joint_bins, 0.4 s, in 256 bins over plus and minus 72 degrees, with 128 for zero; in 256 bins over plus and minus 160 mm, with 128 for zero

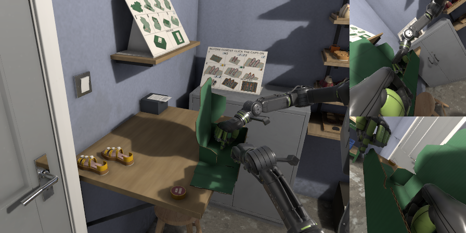R joints 57 42 -71 101 78 -28 -13, 511 -19 933, 20 38 -90, 45 79 43, 0, tips 21 44 80, 17 49 125, 6 44 74, -10 41 66, -22 39 60. L joints 10 47 -12 131 77 -61 -22, 380 135 971, 18 -34 -92, -42 82 -39, 0, tips 21 -44 80, 18 -46 124, 6 -43 75, -10 -40 66, -22 -38 60. Torso joints 446. Base. Camera 239 960 1515, 41 -81 -41, -89 -46 1

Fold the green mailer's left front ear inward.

128 128 128 128 128 128 128 0 128 128 128 128 128 128 128 128 128 128 128 128 128 128 128 154 115 111 108 119 121 132 0 128 128 128 128 129 128 128 128 128 128 128 128 128 128 128 128 128 128 128
